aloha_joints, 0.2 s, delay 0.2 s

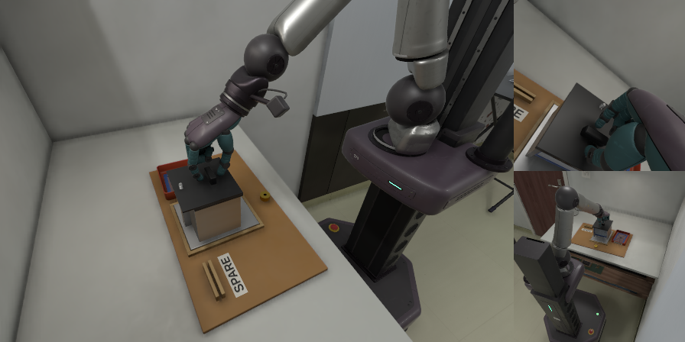R joints 43 17 32 117 -10 11 -3, 522 -87 893, 3 -1 -100, 100 -7 3, 15, tips 15 25 125, 15 68 126, 7 43 70, -10 41 65, -22 40 57. Torso joints 574. Camera 658 313 1240, -40 -66 -63, -87 50 3
[0.752, 0.297, 0.553, 2.034, -0.178, 0.185, -0.045, 0.16, 0.015, 0.025, 0.125, 0.015, 0.068, 0.126, 0.007, 0.043, 0.070, -0.010, 0.041, 0.065, -0.022, 0.040, 0.057, 0.574]

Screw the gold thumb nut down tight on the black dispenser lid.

[0.766, 0.285, 0.570, 2.029, -0.168, 0.202, -0.051, 0.16, 0.015, 0.025, 0.125, 0.015, 0.069, 0.125, 0.006, 0.043, 0.074, -0.010, 0.040, 0.065, -0.022, 0.040, 0.059, 0.574]
